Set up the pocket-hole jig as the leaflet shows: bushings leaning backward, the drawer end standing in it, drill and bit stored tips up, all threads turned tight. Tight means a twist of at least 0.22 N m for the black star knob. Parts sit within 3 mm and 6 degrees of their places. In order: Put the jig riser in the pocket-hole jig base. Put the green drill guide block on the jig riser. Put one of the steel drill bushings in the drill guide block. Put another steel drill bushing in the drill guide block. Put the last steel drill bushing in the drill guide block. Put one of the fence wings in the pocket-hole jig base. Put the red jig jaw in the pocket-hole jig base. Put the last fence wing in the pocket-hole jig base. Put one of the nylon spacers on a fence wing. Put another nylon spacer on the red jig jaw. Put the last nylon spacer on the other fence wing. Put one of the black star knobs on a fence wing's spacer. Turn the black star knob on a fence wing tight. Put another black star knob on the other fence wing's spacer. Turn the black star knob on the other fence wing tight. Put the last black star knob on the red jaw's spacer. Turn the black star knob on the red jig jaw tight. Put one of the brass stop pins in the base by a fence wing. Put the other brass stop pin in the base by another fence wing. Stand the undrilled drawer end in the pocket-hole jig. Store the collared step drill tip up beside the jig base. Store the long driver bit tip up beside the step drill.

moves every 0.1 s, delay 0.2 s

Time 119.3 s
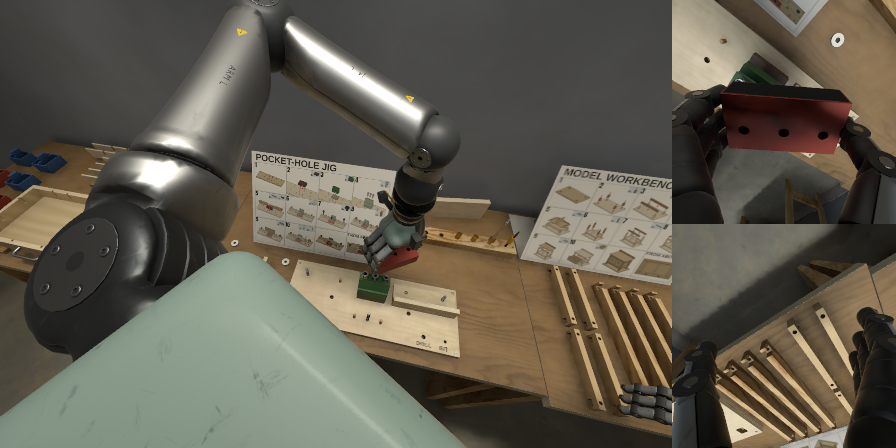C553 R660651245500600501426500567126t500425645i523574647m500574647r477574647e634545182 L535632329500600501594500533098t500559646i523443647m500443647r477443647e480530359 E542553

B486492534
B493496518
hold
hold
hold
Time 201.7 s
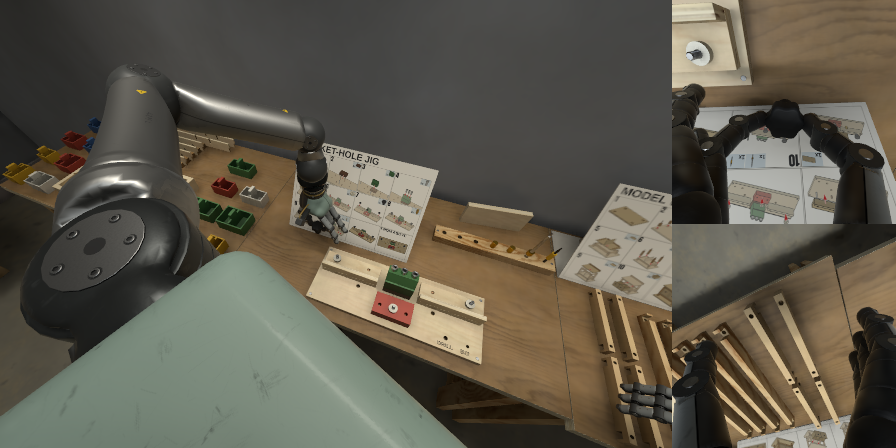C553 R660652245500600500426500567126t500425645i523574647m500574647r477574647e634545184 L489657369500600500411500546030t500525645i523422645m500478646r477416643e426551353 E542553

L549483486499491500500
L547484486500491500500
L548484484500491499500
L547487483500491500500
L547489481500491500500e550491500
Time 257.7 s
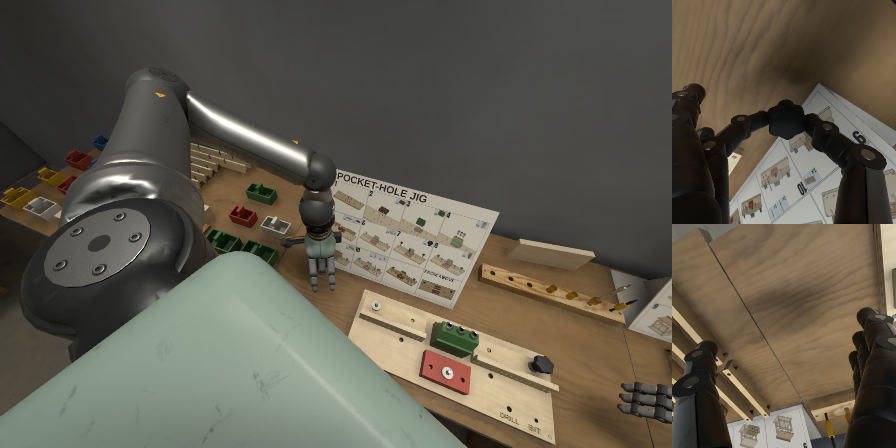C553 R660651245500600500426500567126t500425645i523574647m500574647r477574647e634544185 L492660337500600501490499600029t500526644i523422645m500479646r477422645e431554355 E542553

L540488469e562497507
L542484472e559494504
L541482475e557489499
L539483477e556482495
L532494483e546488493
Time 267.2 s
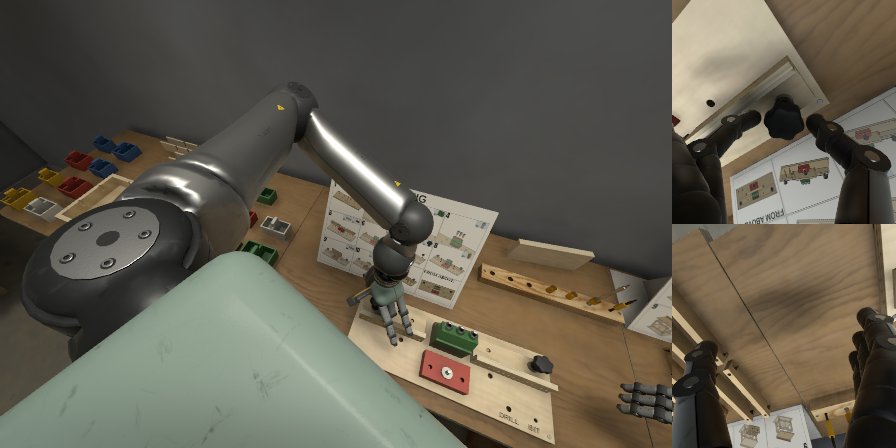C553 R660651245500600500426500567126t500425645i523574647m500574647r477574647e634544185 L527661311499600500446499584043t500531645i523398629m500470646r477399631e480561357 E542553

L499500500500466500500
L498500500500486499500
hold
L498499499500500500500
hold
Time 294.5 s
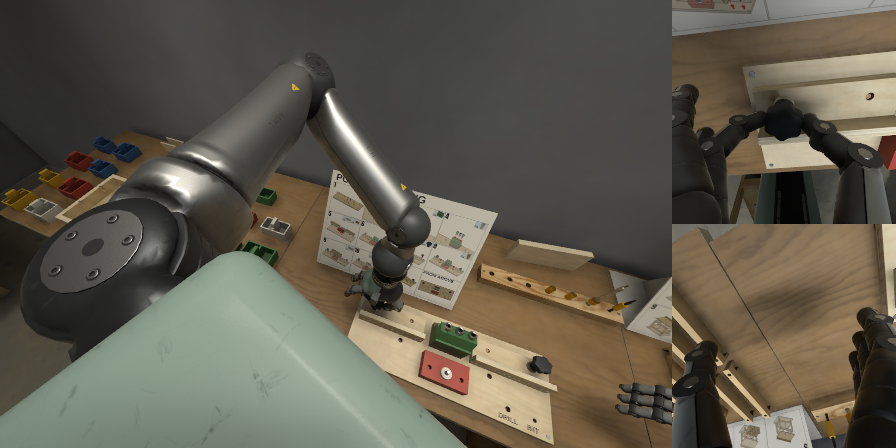C553 R660652245500600500426500567126t500425645i523574647m500574647r477574647e633545184 L527663311500600501579501438029t500524645i523417643m500477646r477422645e488548356 E542553

L497499499500553500500i500504502m500519493
L497499499500552501500
L497499499500550501500
L497499499500534500500
L497499499500514500500
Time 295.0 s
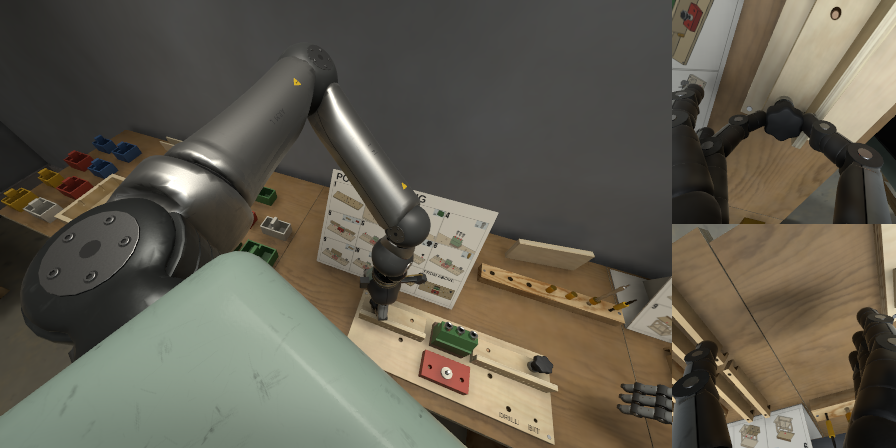C553 R660651245500600500426500567126t500425645i523574647m500574647r477574647e633545184 L527662311500600500491501400029t500524645i523422645m500477646r477422645e489545355 E542553

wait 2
Lt500490497m500517495
Lt500496499m500507498
Lt500501500m500499500
hold
Lt500501500
Lt500501500m500500499
Lt500503500m500499500
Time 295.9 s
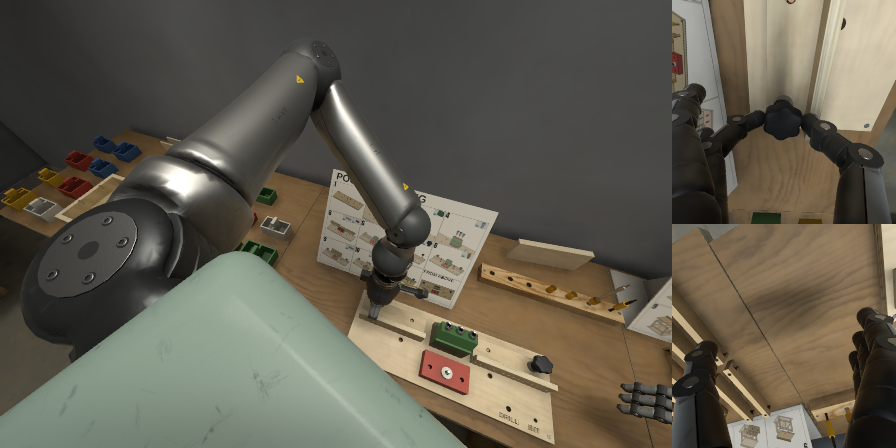C553 R660651245500600500426500567126t500425645i523574647m500574647r477574647e634545184 L527662311500600500462500408033t500525645i523422645m500474647r477422645e490544355 E542553

Lt500505500i500494497m500496500r500494497
Lt500505500i500486492m500495500r500485492
Lt500504500i500486492m500497500r500483490
Li500487492r500484490
Li500488492r500488491
L499500500500499500500i500490492
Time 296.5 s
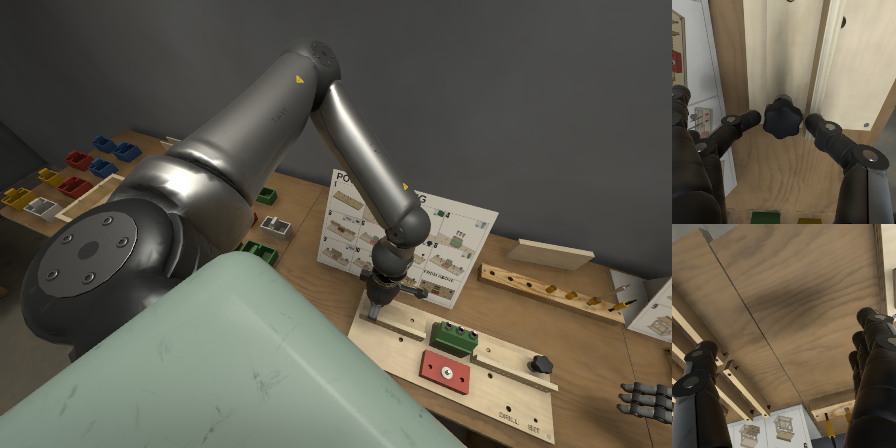C553 R660651245500600500426500567126t500425645i523574647m500574647r477574647e634545184 L527662311500600500462500408042t500530645i523410639m500470647r477408638e490544355 E542553

L499500500500482500500i500492494r500496496
L498499500500462499500r500496496
L498499500500451499500i500496496r500496496
L498499500500448500500
L499500500500448500500
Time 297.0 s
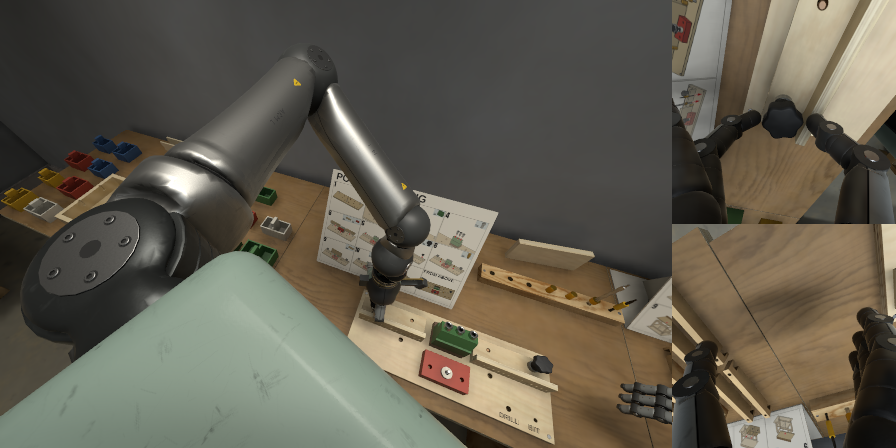C553 R660651245500600500426500567126t500425645i523574647m500574647r477574647e634545185 L527662311500600501498501400043t500531645i523400631m500470647r477401632e489546355 E542553

L500500500500448499500i500496496e496508502
L499500500500448499500i500496496
L499499500500448499500
L498499500500448500500e497507501
L498499499499449500500
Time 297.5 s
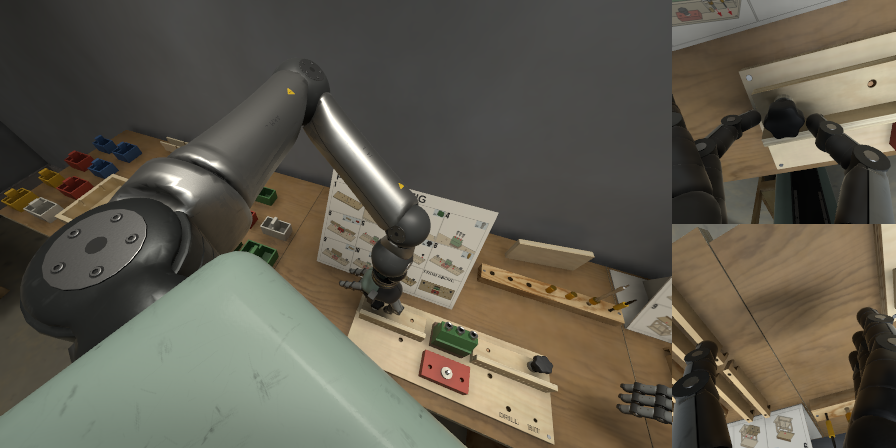C553 R660651245500600500426500567126t500425645i523574647m500574647r477574647e634545185 L527662311500600501583500444043t500531645i523400632m500470647r477401632e486551357 E542553

L499500499500449500500
L499500500500448500500
L499499500500448499500e497506500
L499499500500448499500
L499500500500449500500
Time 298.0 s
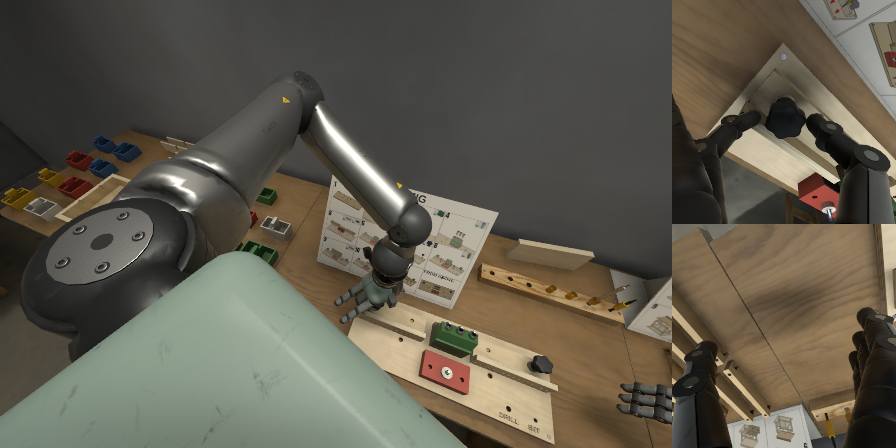C553 R660651245500600500426500567126t500425645i523574647m500574647r477574647e634545184 L527662311500600501593500538043t500531645i523400632m500470647r477401632e483556357 E542553

L498500500500449500500
L499500500500448500500e498506500
L499499500500448500500
L499499499500449500500
L498500500500448500500e498505500
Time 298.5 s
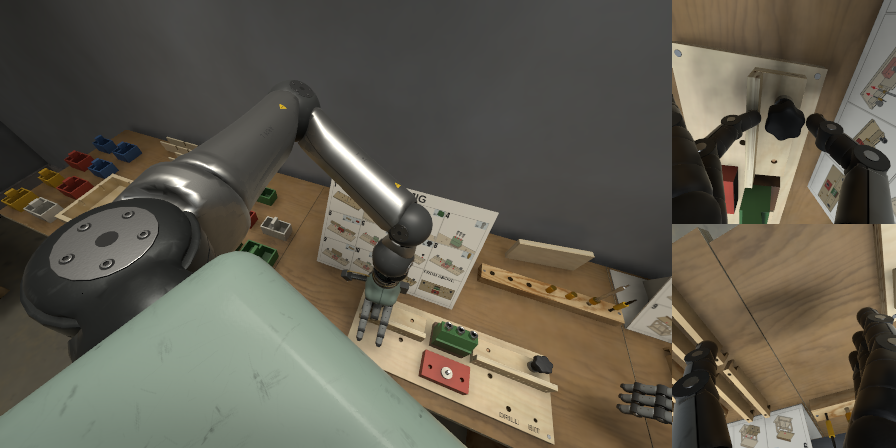C553 R660651245500600500426500567126t500425645i523574647m500574647r477574647e634545184 L527662311499600501521499598043t500531645i523400632m500470647r477401632e482559357 E542553

L499499500500449499500e501494501
L498499500500449499500e501495500
L499499500500448500500
L498500499499450500500e497505500
L498500499500467499500
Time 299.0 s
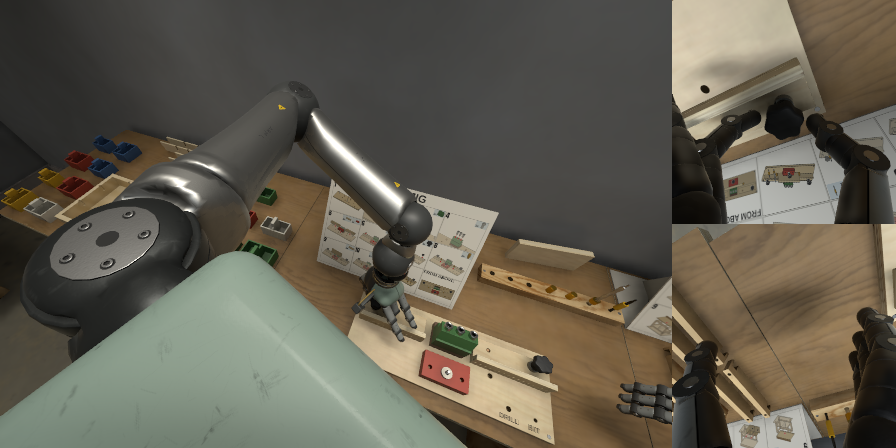C553 R660651245500600500426500567126t500425645i523574647m500574647r477574647e634545184 L527662311499600501430499571043t500531645i523400632m500470647r477401632e481560357 E542553

L499499500500487500500
L499499500
hold
Lt500499500i500497497m500501500r500496497
Lt500496500m500505500
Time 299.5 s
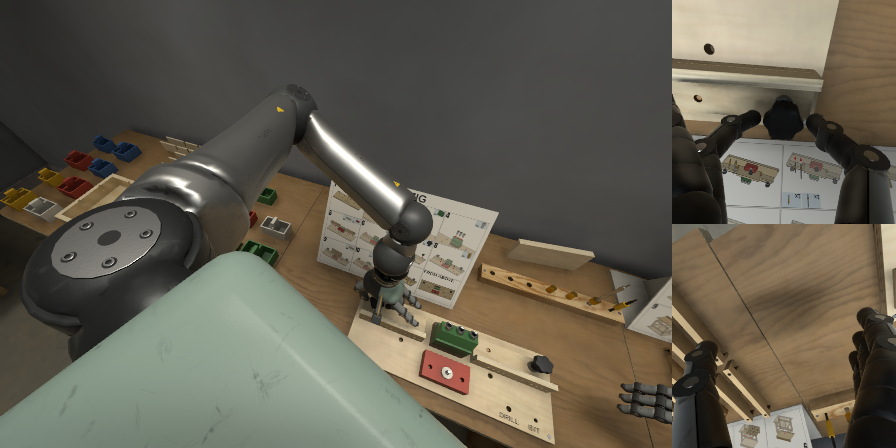C553 R660651245500600500426500567126t500425645i523574647m500574647r477574647e634545184 L527662311499600500407499538043t500531645i523400632m500470647r477401632e480561357 E542553

Lt500495500
Lt500495500i500497497m500505500
Lt500495500m500505500
Lt500495500m500505500
Lt500495500m500501500
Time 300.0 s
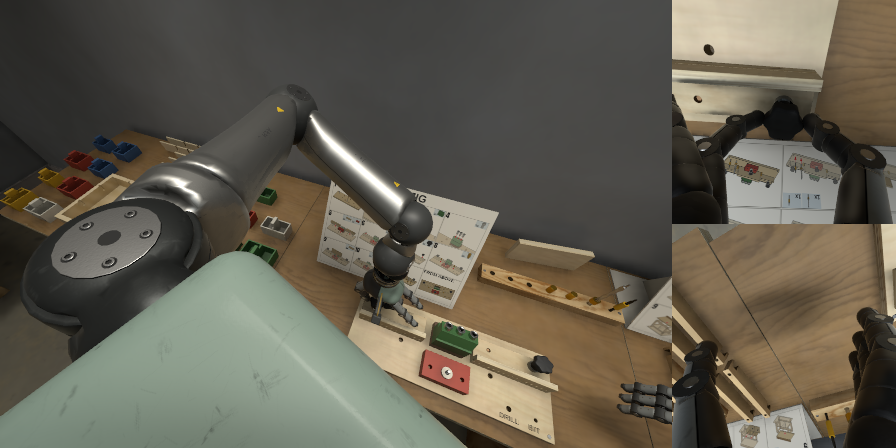C553 R660651245500600500426500567126t500425645i523574647m500574647r477574647e634545184 L527662311499600500407499538034t500527645i523401632m500475647r477398629e480561357 E542553

Lt500494498i500497497m500510497r500501501
Lt500487495i500500499m500522491r500505504
L499500500t500480492i500503502m500533485r500506505
L499500500500502499500t500480492i500505504r500506505
L499499500500518499500t500480492i500504503r500506505
L499499500500539500500i500503502r500506505
L499499500501551500500r500507505
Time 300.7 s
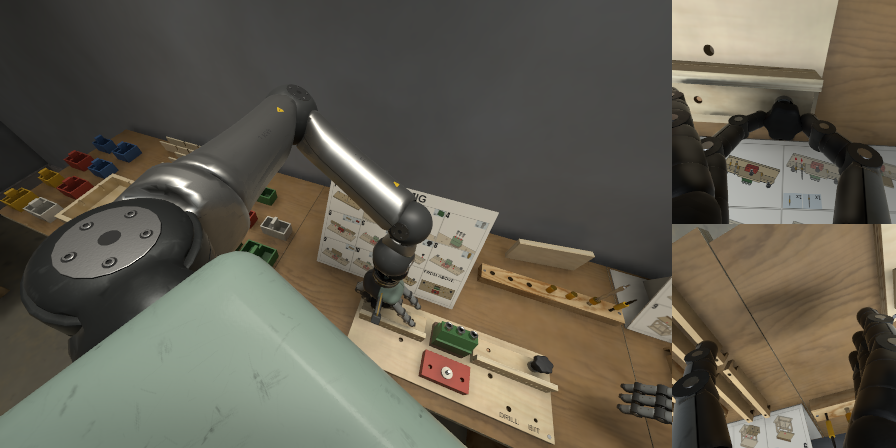C553 R660651245500600500426500567126t500425645i523574647m500574647r477574647e634545184 L527662311499600500408499539028t500524645i523407637m500478646r477402633e480561357 E542553

L499499500501554500500e506490500
L499499499500554500500
L499499499500553500500i500498499r500504503
L499499499500553500500t500479492r500505503
L499499499500554500500e506492498
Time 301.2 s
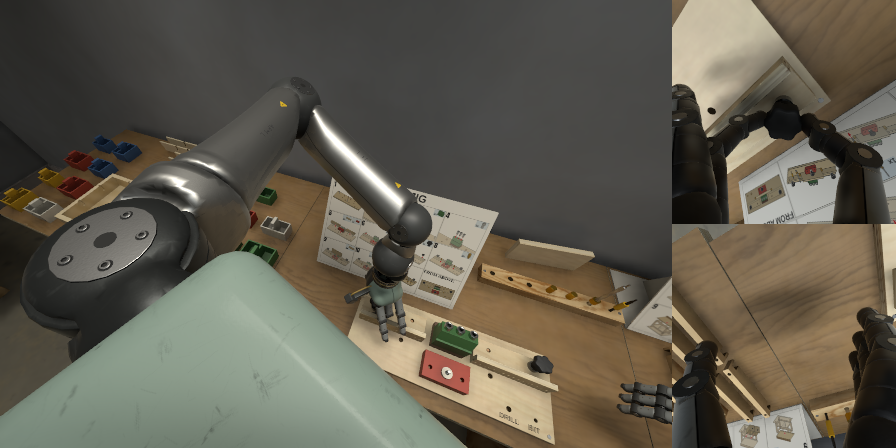C553 R660651245500600500426500567126t500425645i523574647m500574647r477574647e634545184 L527662311499600501473499596028t500524644i523413641m500478646r477411640e482558357 E542553

L499499499500554500500r500501500
L499499498500553500500r500501500
L499499498500553500500r500502501e506491498
L499499498500554500500r500504502
L498499498500554500500
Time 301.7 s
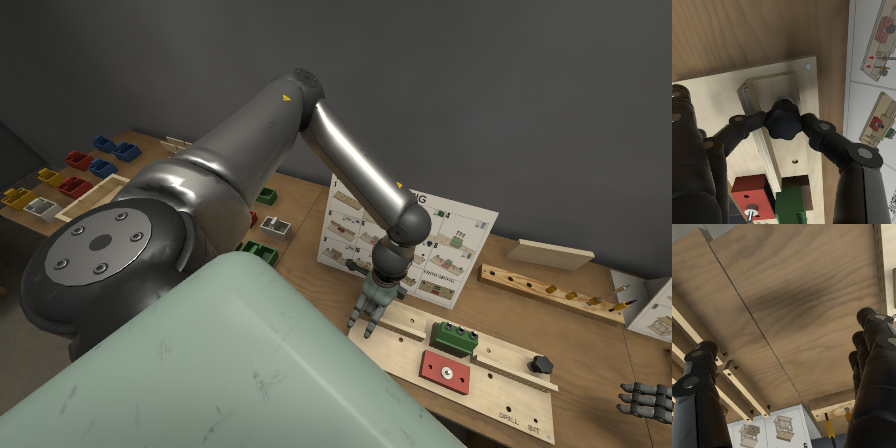C553 R660651245500600500426500567126t500425645i523574647m500574647r477574647e634545184 L527662311500600501567500574028t500524645i523411640m500478646r477415642e484554357 E542553

L498499498500554500500e506491499
L498499498500553500500r500503501
L498499498500554500500
L498499498500553500500
L497499498500552500500r500502501
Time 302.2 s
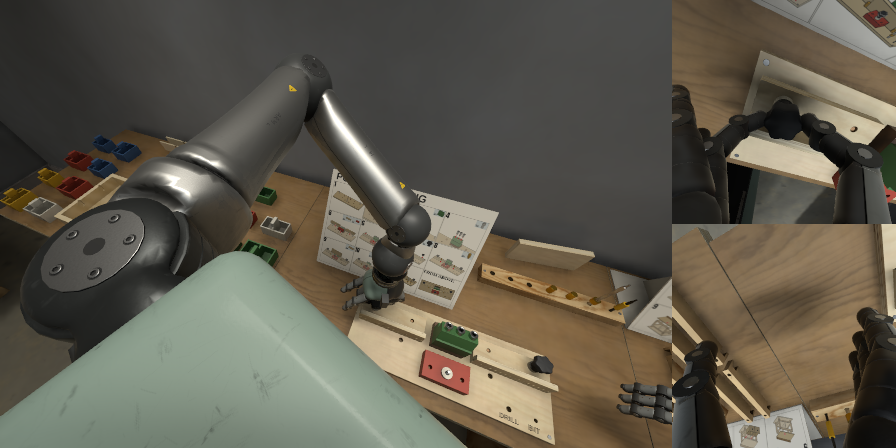C553 R660651245500600500426500567126t500425645i523574647m500574647r477574647e634544184 L527662311500600501598500481028t500524644i523411640m500478646r477419644e487548356 E542553

L497499498500536500500
L497499498500515500500
hold
L497499498500501500500
hold
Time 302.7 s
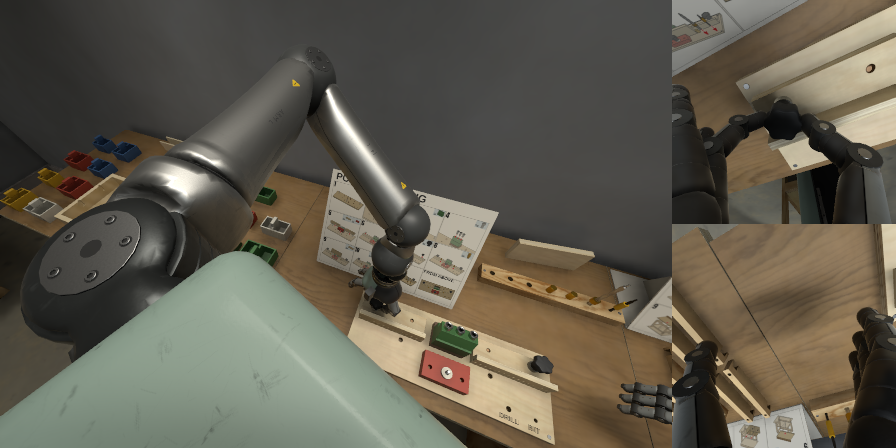C553 R660651245500600500426500567126t500425645i523574647m500574647r477574647e633544184 L527662311500600501562500421028t500523644i523411640m500478646r477422645e488546356 E542553

L497499498500507500500
L497499498500515500500
L497499498500513500500
hold
hold
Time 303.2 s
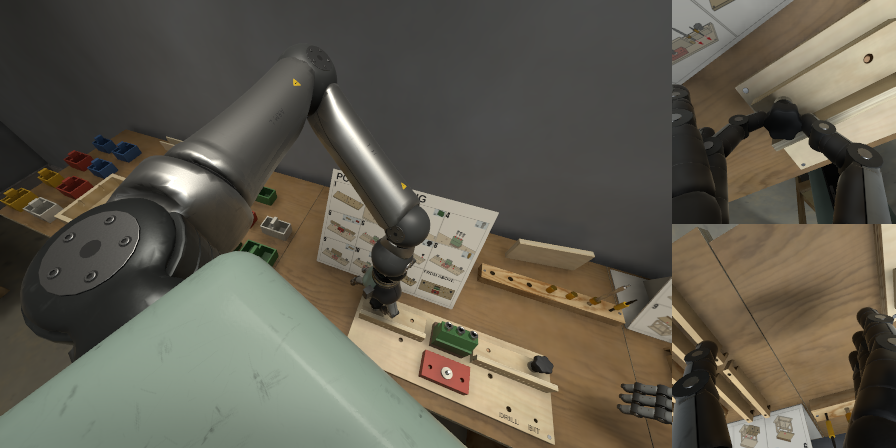C553 R660651245500600500426500567126t500425645i523574647m500574647r477574647e633544184 L527662311501600501551500414028t500523644i523411640m500478646r477422645e488546355 E542553

Lt500482493m500527489
Lt500492498m500512497
Lt500501500m500500501
L497499499m500499500
L498499500500501500500t500501500
L498500500t500501500m500500499
Lt500502500m500499499
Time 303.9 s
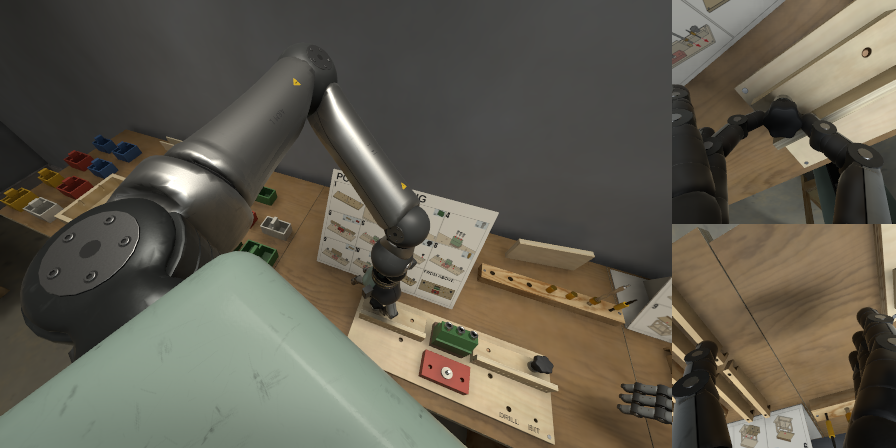C553 R660651245500600500426500567126t500425645i523574647m500574647r477574647e634544184 L527662311501600501549500413032t500525645i523411640m500475647r477422645e489545355 E542553

Lt500507500i500497498m500495500r500494497
Lt500510500i500493495m500492500r500486492
Lt500507500m500494500r500484491
Li500495496r500484490
Li500495496r500488491
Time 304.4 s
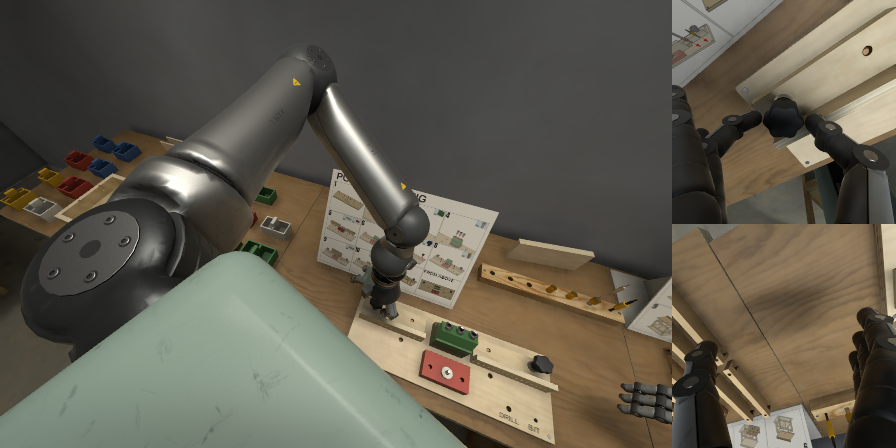C553 R660651245500600500426500567126t500425645i523574647m500574647r477574647e634544184 L527662311501600501549500413044t500531645i523407638m500470647r477415641e489545355 E542553

Lr500491493
Li500495496
L499499500
Li500496496r500499499
L499498500i500496496
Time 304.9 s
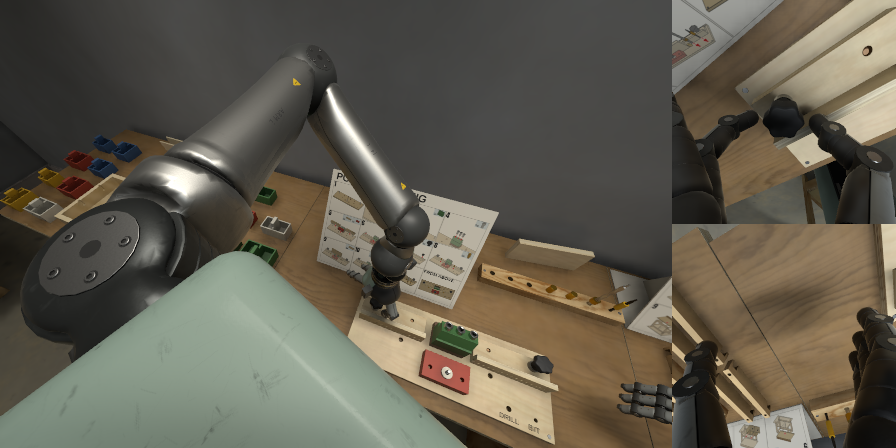C553 R660651245500600500426500567126t500425645i523574647m500574647r477574647e634544184 L527662311501600501549500413048t500534645i523402633m500468646r477398630e489546355 E542553

L498487500
L496474501i500497498r500498498
L484474510
L470481521i500496496e450496512
L460491528500496500500e437508512
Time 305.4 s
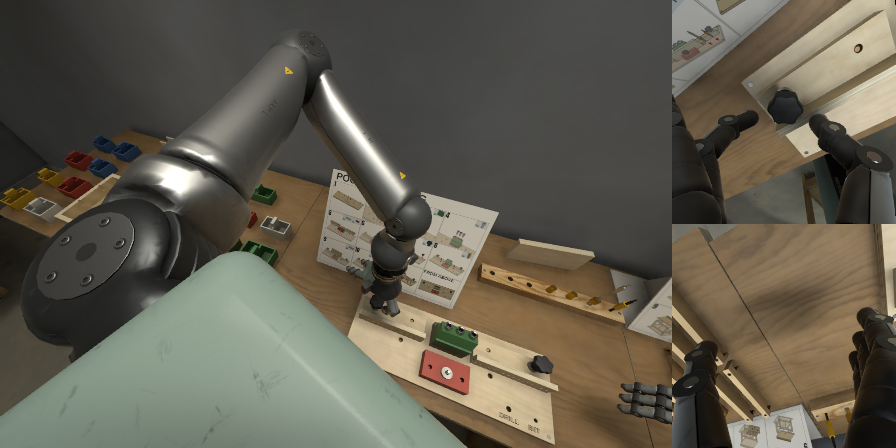C553 R660651245500600500426500567126t500425645i523574647m500574647r477574647e633544184 L526655312501600501549500413048t500534645i523400632m500468646r477399631e487541356 E542553

L456499531500491501500i500498498e432514508
L456502532500487500500e431513501
L457502532500484500500e432509495
L460502533500483500500e436512489
L461502536500483500500e438513484
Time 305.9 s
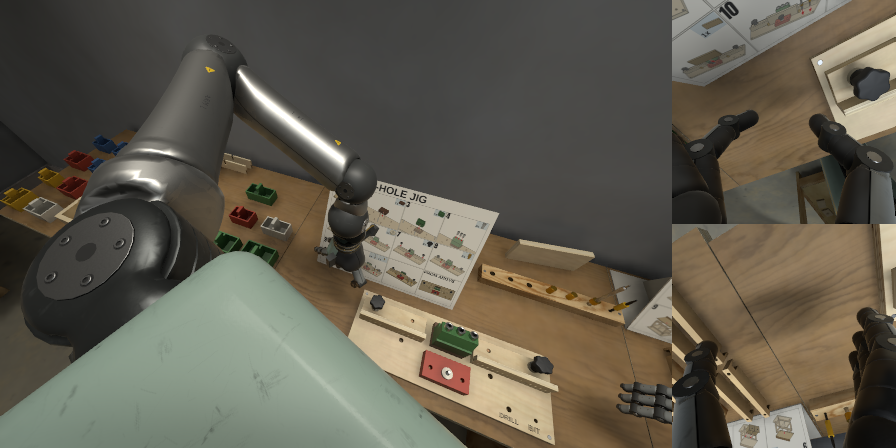C553 R660651245500600500426500567126t500425645i523574647m500574647r477574647e634545184 L505653327501600500561500421048t500534645i523397629m500468646r477399631e453544360 E542553

L464502539500483501500
L467501541501483501500
L470502543501483500500
L473502543500483500500
L475501546500482500500
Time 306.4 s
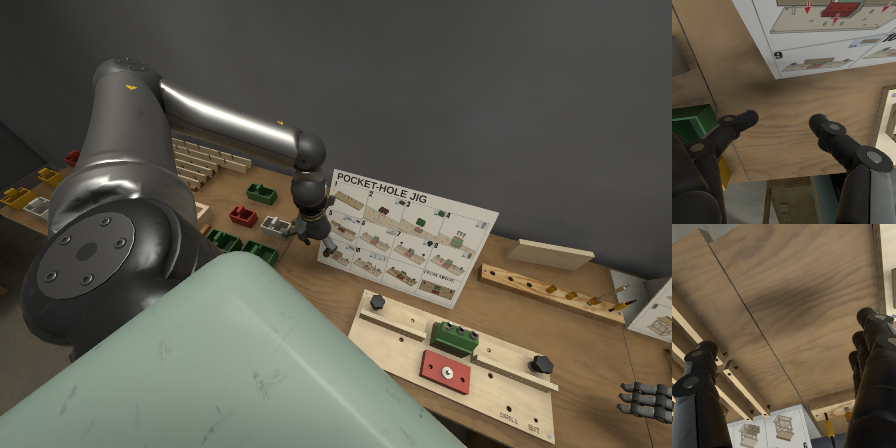C553 R660651245500600500426500567126t500425645i523574647m500574647r477574647e634545184 L486654348500600500583500445048t500534645i523397629m500468646r477399631e422549352 E542553

L477501546501483500500
L480501548501483500500
L483501548500483500500
L487501550500482500500e514496508
L491502550501483500500e520494512
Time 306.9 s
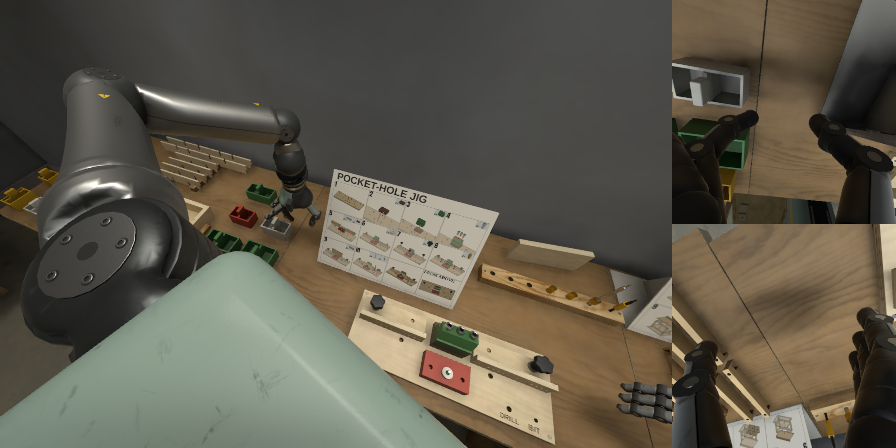C553 R660651245500600500426500567126t500425645i523574647m500574647r477574647e634545185 L473655374500600500597500475048t500534645i523397629m500468646r477399631e413550347 E542553

L501502549501483500500
L513503547501483500500
L528504535501483500500
L541505523501483500500
L548504511500484501500
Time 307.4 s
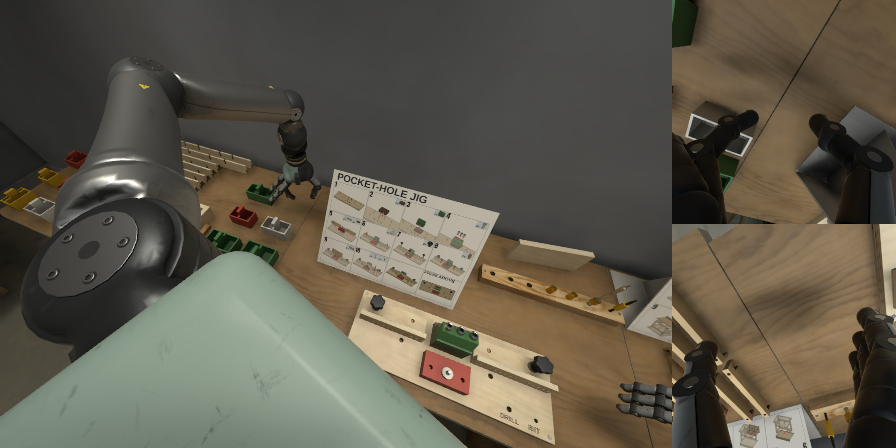C553 R660651245500600500426500567126t500425645i523574647m500574647r477574647e634545184 L474657401501600500600499508048t500534645i523397629m500468646r477399631e426549353 E542553

L551503502500485500500
L552503496501490500500
L551503494501496500500
L551503494
L550504494
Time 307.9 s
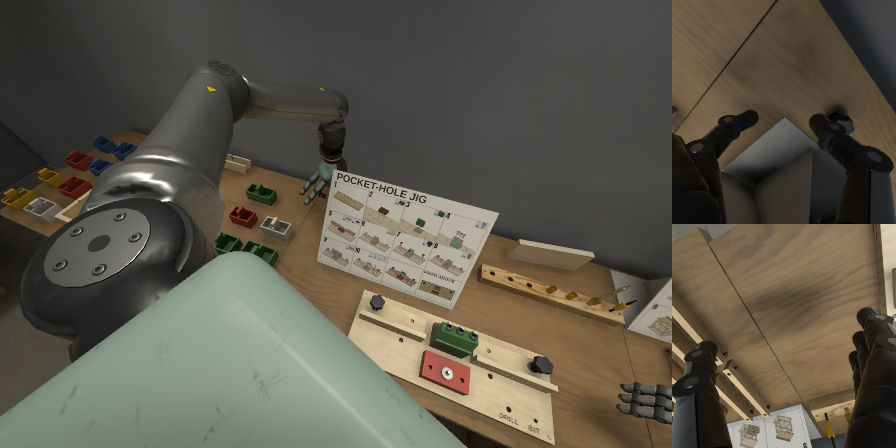C553 R660651245500600500426500567126t500425645i523574647m500574647r477574647e634545184 L501660405500600500595500532048t500534645i523397629m500468646r477399631e450553360 E542553

L542509495
L528514496
L514511497
hold
hold
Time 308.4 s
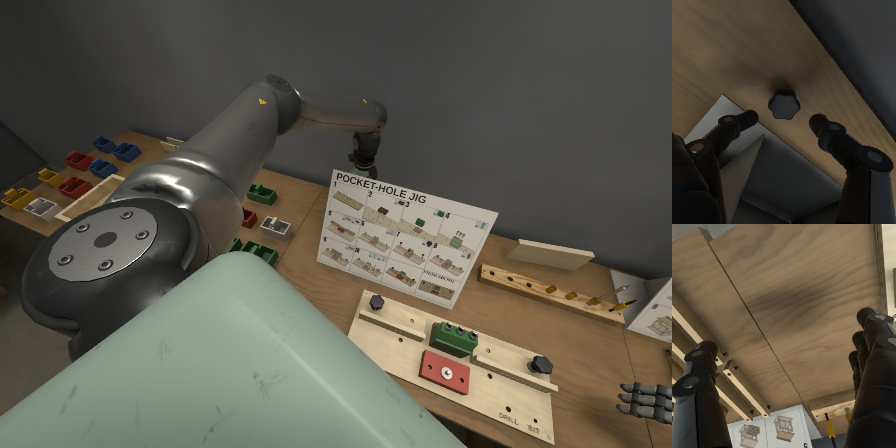C553 R659652245500600500426500567126t500425645i523574647m500574647r477574647e633545184 L522665403500600500595500532048t500534645i523397629m500468646r477399631e472558359 E542553

hold
L498507499
L497515499499500500500
L497519498
L498516499
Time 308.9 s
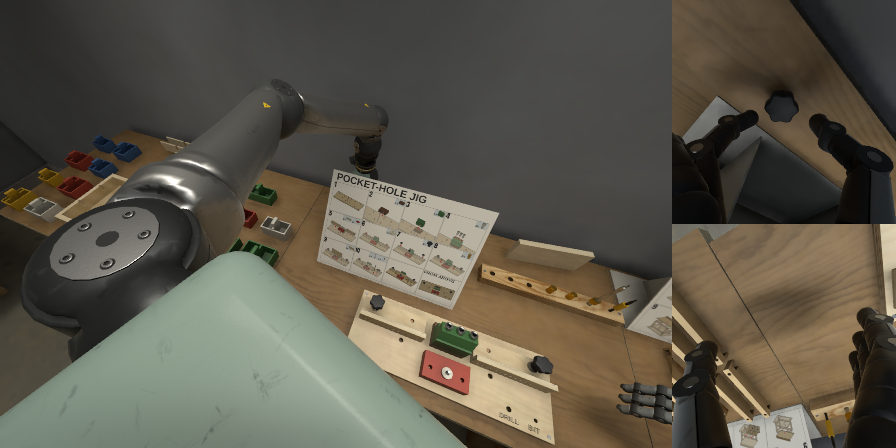C553 R660651245500600500426500567126t500425645i523574647m500574647r477574647e634545184 L523668403500600500595500532048t500534645i523397629m500468646r477399631e474559359 E542553

L498510498
L499502499500500499500
hold
L498499499
Lt500498500m500501500r500498498
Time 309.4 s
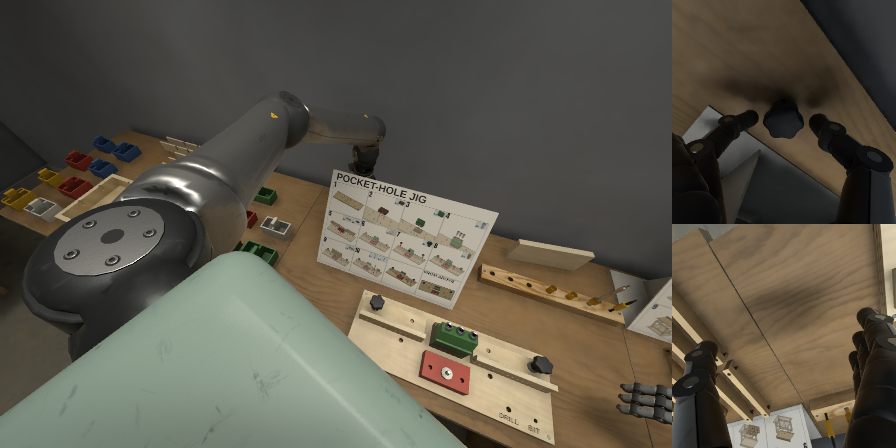C553 R660651245500600500426500567126t500425645i523574647m500574647r477574647e634545184 L522674403500600499595500532048t500534645i523397629m500468646r477399631e476564358 E542553

Lt500495500m500505500
hold
Lt500495500r500498498
Lt500495500m500505500
Lt500495500m500505500
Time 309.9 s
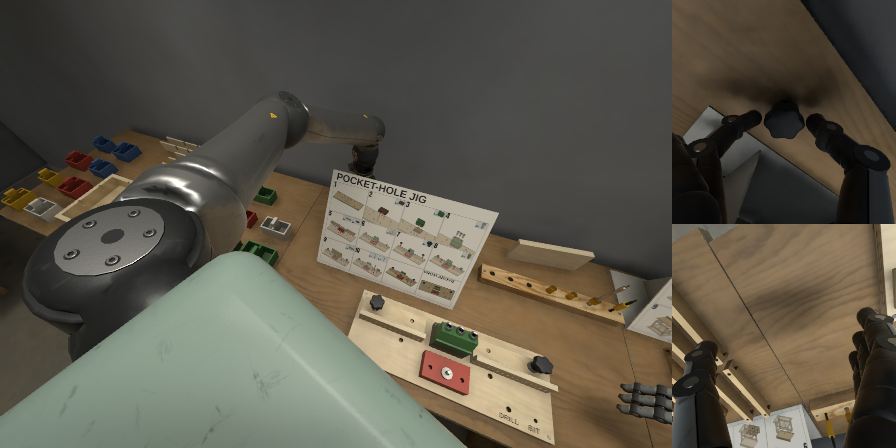C553 R660651245500600500426500567126t500425645i523574647m500574647r477574647e634545184 L522674403500600499595500532041t500530645i523397629m500472646r477400631e475564358 E542553

Lt500495500
Lt500495500m500504500
Lt500499500
Lt500495498i500504503m500509497r500499499
Lt500491497i500506505m500515495r500503502
Lt500490497i500506505m500516495r500506505
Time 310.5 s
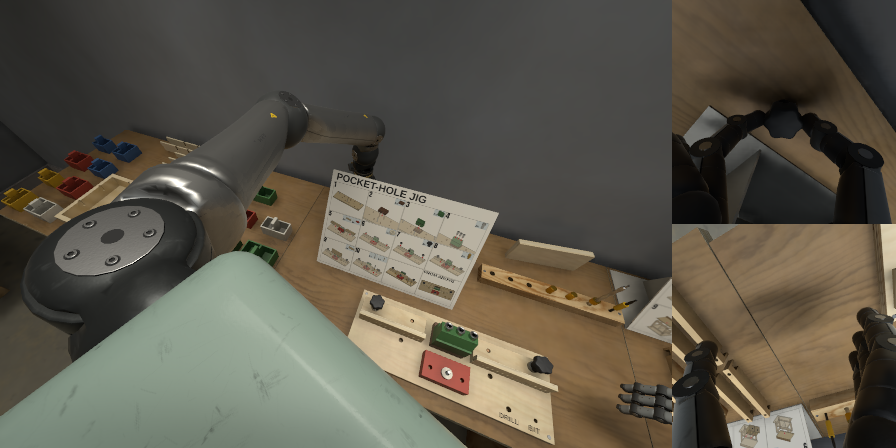C553 R660651245500600500426500567126t500425645i523574647m500574647r477574647e634545184 L522674403500600499595500532032t500525645i523397629m500475647r477400631e475564358 E542553

Lt500489497i500506505m500516495r500507505
Li500506505r500505504
Li500507505r500504503
Li500507504r500505503
Li500507504r500503502
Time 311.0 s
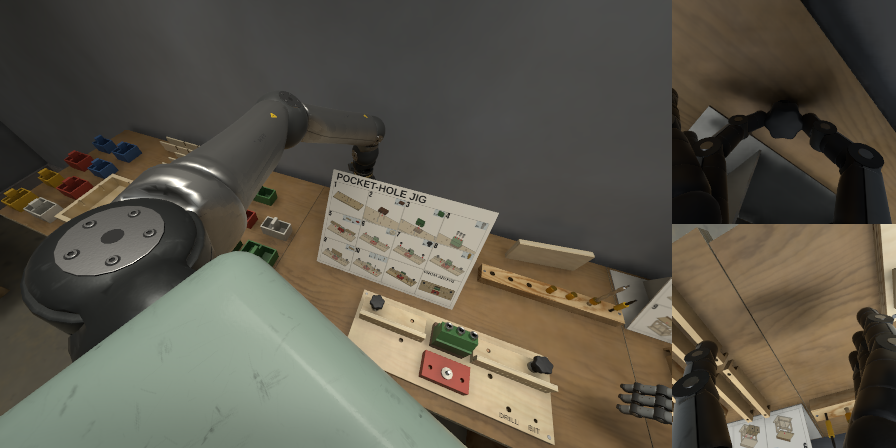C553 R660651245500600500426500567126t500425645i523574647m500574647r477574647e634545184 L522674403500600499595500532030t500525645i523406636m500477646r477408638e475564358 E542553

L499497499i500507504
L499489499i500507504r500502501
L499478499
L499463500i500507503
L498453499i500505503r500502501
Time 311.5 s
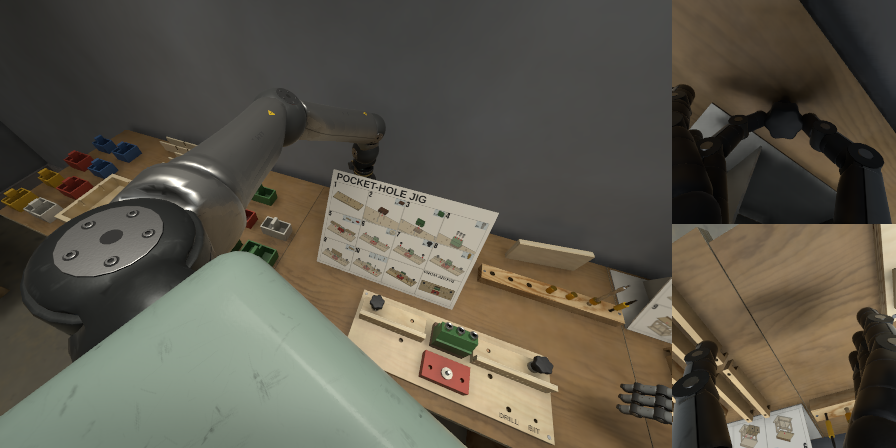C553 R660651245500600500426500567126t500425645i523574647m500574647r477574647e634545184 L522671403500600499595500532030t500525645i523416642m500477646r477413641e474563358 E542553

L499446499i500504502r500503501e493470504
L498446499e495469501
L499446499r500503501
L499447499r500504502e500470498
L499446499r500505502e503466496
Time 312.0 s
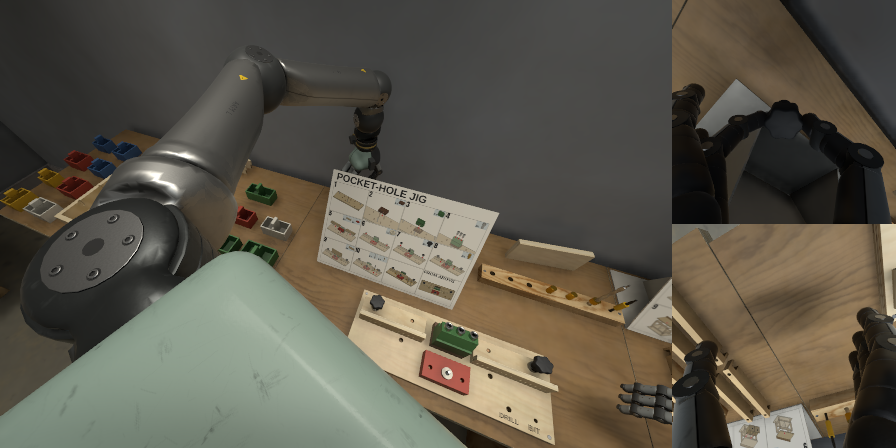C553 R660651245500600500426500567126t500425645i523574647m500574647r477574647e634545184 L522644403501600500595499532030t500525645i523422645m500477646r477417643e467548360 E542553

L499446498e505464494
L500446498e507464492
L501445498e510465491
L501447497e512467489
L504450494e513469488
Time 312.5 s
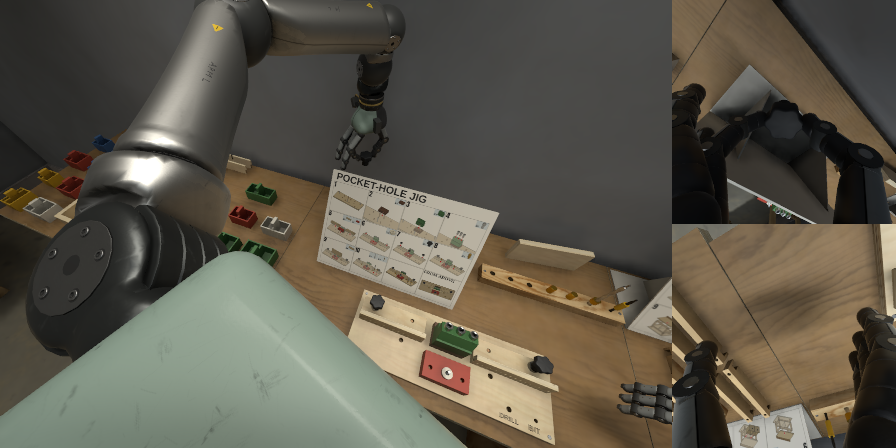C553 R660651245500600500426500567126t500425645i523574647m500574647r477574647e634545184 L523615402501600500595499532030t500525645i523422645m500477646r477422645e465529357 E542553

L511469479500496501500e508476489
L519489462500491501500e503485493
L521501453500487500500e500494497
L520504451500484500500e502494497
L519505449499482500500e505495497
